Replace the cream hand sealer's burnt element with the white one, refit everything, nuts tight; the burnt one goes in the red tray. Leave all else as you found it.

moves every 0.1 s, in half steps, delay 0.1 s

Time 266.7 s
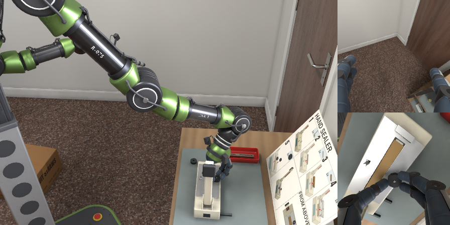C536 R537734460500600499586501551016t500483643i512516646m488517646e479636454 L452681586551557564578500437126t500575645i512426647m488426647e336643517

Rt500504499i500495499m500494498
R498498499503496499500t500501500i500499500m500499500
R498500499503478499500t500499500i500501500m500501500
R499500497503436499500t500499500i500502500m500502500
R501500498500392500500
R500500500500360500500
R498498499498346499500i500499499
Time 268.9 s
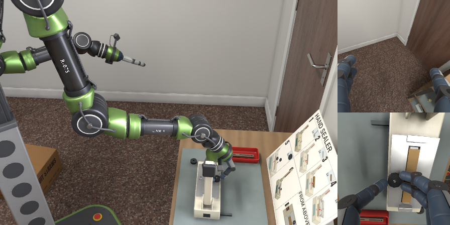C536 R538734460500600499400500497020t500481643i512518646m488519646e440650446 L452681586551557564578500437126t500575645i512426647m488426647e336644517

Rt500500502i500497501m500496500
Rt500501502
R498500499500504500500t500502501i500502500
R498500499500510500500t500501499i500499499m500499499
R498500499500522500500t500505497i500495498m500495498
R496500499500548500500t500509496i500491498m500492497
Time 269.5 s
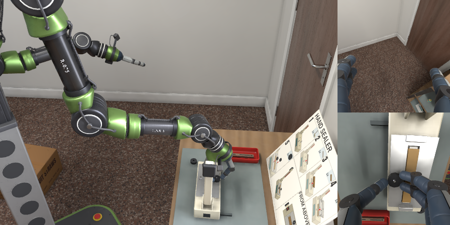C536 R538734460500600500400500501019t500481644i512517646m488518646e440650446 L452681586551557564578500437126t500575645i512426647m488426647e336644517

R496500499500576500500t500508497i500494498m500493497
R496500499500602500500i500495499m500493498
R498500499500626500500t500504499i500499499m500497499
R498500499499644497500t500503500i500499500m500498500
R498500499499654497500
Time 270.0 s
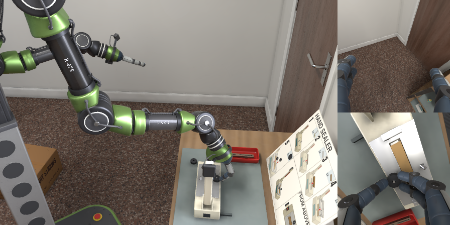C536 R538734460499600501422498563018t500481644i512516646m488516646e446649449 L452681586551557564578500437126t500575645i512426647m488426647e336644517

R499500497496658499500t500504499i500500501
R499500497497658501500
R497498497497660501500t500506498i500499499m500497499
R496498499497660501500i500497499m500496499
R496498499499660502500
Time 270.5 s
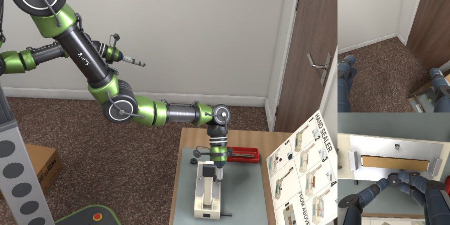C536 R537734460501600501517499599017t500482644i512516646m488516646e464643454 L452681586551557564578500437126t500575645i512426647m488426647e336644517

R498496499499660504500t500507498i500496499m500495498
R498496499501642504500
R498496499501598504500t500509497i500495499m500493498
R500500500500484500500
hold
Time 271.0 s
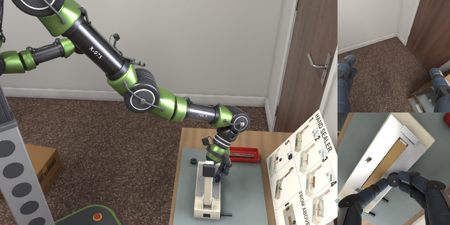C536 R537734460501600499581500559016t500482644i512515646m488516646e477637454 L452681586551557564578500437126t500575645i512426647m488426647e336643517

Rt500506498i500497499m500496499
Rt500504499i500498499m500499500
hold
R497502501502496501500t500502500
R496502501502494501500t500501500i500499500
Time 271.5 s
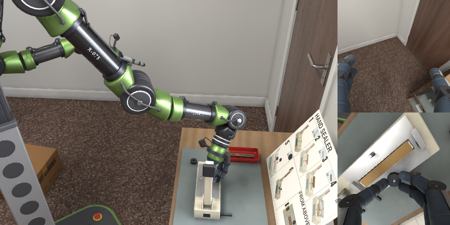C536 R537734460501600499567500575016t500482644i512517646m488515646e474638455 L452681586551557564578500437126t500575645i512426647m488426647e336643517

R493504502503484503500t500499500i500501500m500501500
R495504503503452503500t500498500i500502500m500502500
R495504503501414503500t500498500i500502500m500503500
R496502501502386501500
R496500501500372500500
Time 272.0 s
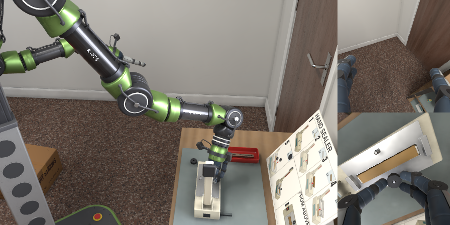C536 R537735460500600501536499593022t500480645i512519646m488518646e469641455 L452681586551557564578500437126t500575645i512426647m488426647e336643517

R498498499499366497500
R498496499499364497500t500500499
R500496500499364497500
R498498499499372497500
R500498500499406497500
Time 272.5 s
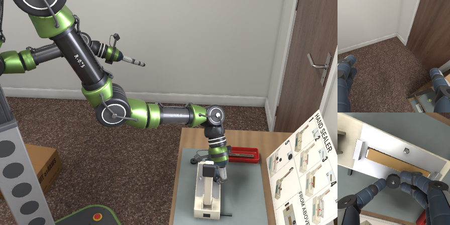C536 R537735461499600501449498586023t500478644i512520646m488518646e452648451 L452681586551557564578500437126t500575645i512426647m488426647e336643517

hold
Rt500502500
R498498499501492498500
Rt500502500
hold
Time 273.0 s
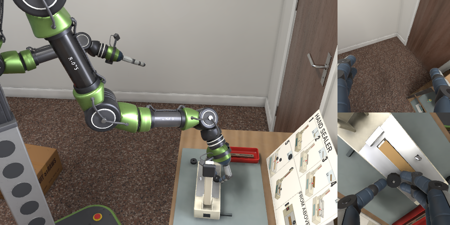C536 R538734460500600501430499572023t500479644i512520646m488518646e448649449 L452681586551557564578500437126t500575645i512426647m488426647e336644517

hold
Rt500502500
hold
R497500501t500497501i500496500m500496500
R497502501
R497502501500502500500i500496500
R498502499t500505499i500497499m500498499
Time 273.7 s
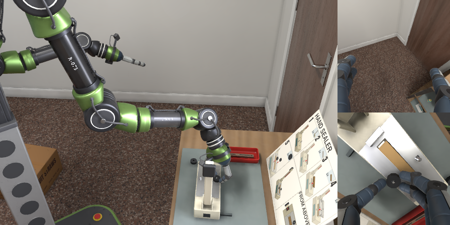C536 R537735461500600501430499572022t500477645i512517646m488516646e447649449 L452681586551557564578500437126t500575645i512426647m488426647e336643517

R498502499500512500500t500516494i500490496m500490496
R499500497500528500500t500526488i500483492m500482492
R498500499500546500500t500527487i500481491m500480491
R498498499500556500500i500481492m500480491
R498498499500558500500m500479491
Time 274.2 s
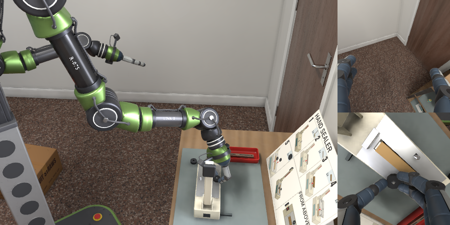C536 R537735460500600501442499582016t500481643i512513645m488515646e451648451 L452681586551557564578500437126t500575645i512426647m488426647e336644517

R498498499500554500500t500525489i500484493m500478490
R498498499500550500500
R500498500500548500500
R498498499500542500500
R500498500498534499500
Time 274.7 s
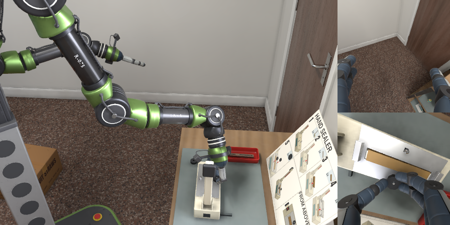C536 R537735460500600501474499597014t500482643i512511644m488515646e457646453 L452681586551557564578500437126t500575645i512426647m488426647e336644517

R500498500500524500500
R500498500499520502500
R500498500500518500500t500523489i500486494m500476489
R498498499500498500500
hold
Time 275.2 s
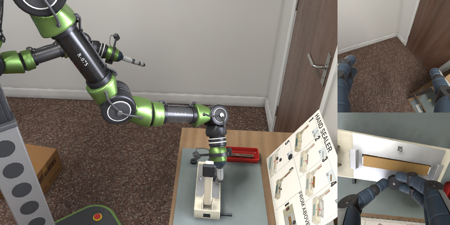C536 R537735460500600501489499599014t500482643i512511644m488516646e459645453 L452681586551557564578500437126t500575645i512426647m488426647e336643517

hold
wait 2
Rt500517494i500490496m500483493
Rt500505498i500497499m500495498
Rt500499500i500501500m500501500
Rt500498500i500502500m500502500
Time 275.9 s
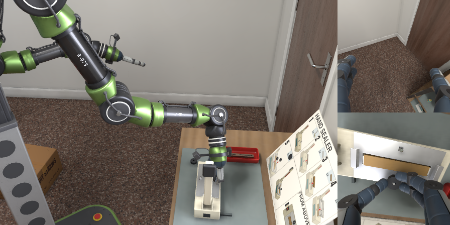C536 R537735460500600501485499599017t500481644i512512645m488517646e458646453 L452681586551557564578500437126t500575645i512426647m488426647e336643517

Rt500497500i500503500m500502500
Rt500496500i500504500m500503500
Ri500504500m500503500
Rt500499500
Rt500502500
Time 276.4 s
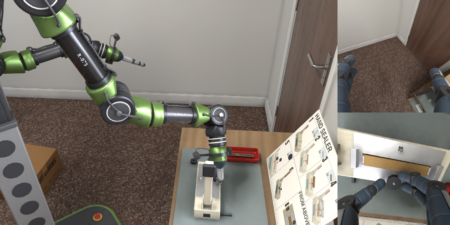C536 R537735460500600501485499599025t500478644i512517645m488521646e458646453 L452681586551557564578500437126t500575645i512426647m488426647e336643517

hold
R498494499500494500500
R498484499500474500500t500500501i500505501m500503500
R497472501498450499500t500497501i500506501
R492466512498426499500i500506501m500503500
R483468528499410497500t500497501i500504501
R466478561499406497500t500498501
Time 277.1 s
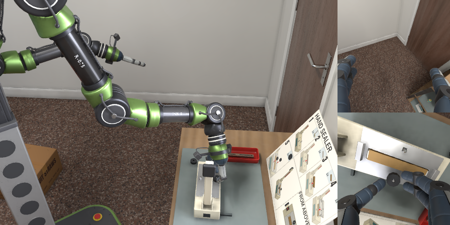C536 R537731461500600500459500591030t500476645i512523646m488524646e450648451 L452681586551557564578500437126t500575645i512426647m488426647e336643517

R452488592501408498500
R440494617500412500500t500499500i500501500
R434498628500414500500
R430500633500414500500
R433510626501418498500
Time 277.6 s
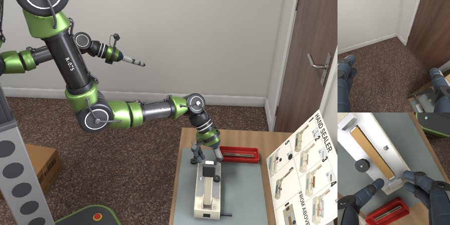C536 R527729480500600499414500551033t500474645i512525646m488525646e438650450 L452681586551557564578500437126t500575645i512426647m488426647e336644517

R445538600503434499500
R462564568502454501500
R480576536
R491568516
R496546505
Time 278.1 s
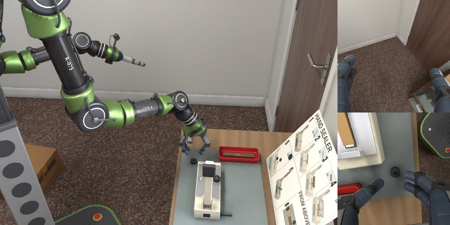C536 R519738496500600499401500517033t500474645i512525646m488525646e439650452 L452681586551557564578500437126t500575645i512426647m488426647e336644517

hold
hold
hold
hold
hold
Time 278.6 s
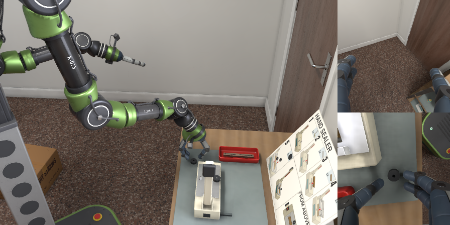C536 R519743497500600500401500516034t500474645i512525646m488525646e439650452 L452681586551557564578500437126t500575645i512426647m488426647e336643517

hold
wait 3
R501498498
hold
hold
hold
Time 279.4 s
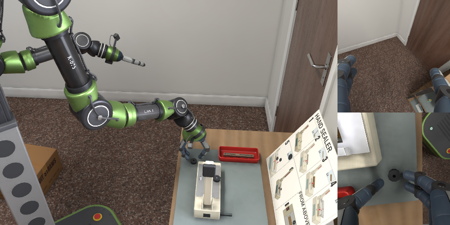C536 R519743497500600500401500516034t500474645i512525646m488525646e440650452 L452681586551557564578500437126t500575645i512426647m488426647e336644517

hold
R496516499
R496532499
R496538499503498499500
R498532499
R501520498
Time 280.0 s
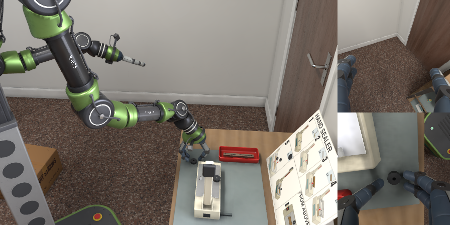C536 R519747497500600500401500516034t500474645i512525646m488525646e441650454 L452681586551557564578500437126t500575645i512426647m488426647e336644517

R500510500500500500500
hold
R498500499
hold
hold
